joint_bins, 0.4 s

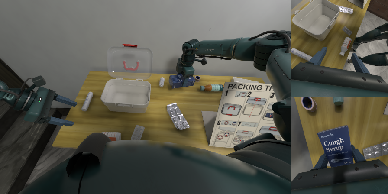R joints 82 47 -109 62 -84 65 113, 541 -400 831, 0 -2 -100, -99 15 -1, 64. L joints 36 45 -35 100 -87 85 -61, 434 157 934, -9 -65 -75, -99 13 1, 80. Torso joints 426. Base. Head -19 51. Camera 101 -25 1348, 59 -21 -78, -33 -94 0

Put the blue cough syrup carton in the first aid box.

154 138 128 199 112 146 200 127 128 128 128 128 128 128 128 185 128 128 128 128 128 128
